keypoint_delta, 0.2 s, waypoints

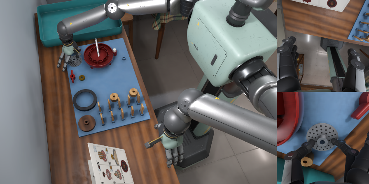R -357 1148 883, 1 100 0, -62 0 -78, 40, tips 0 -30 145, 23 103 129, 0 28 147, -23 103 129. L 137 837 253, 0 100 0, -40 0 92, 126, tips 0 76 145, 23 -74 147, 0 -74 147, -23 -74 147. Base. Camera 1183, 4 87 49, 100 -4 0

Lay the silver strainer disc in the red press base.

R500503500503499503498499496t500500500i500500500m500500500r500500500 L500500500 B500500500
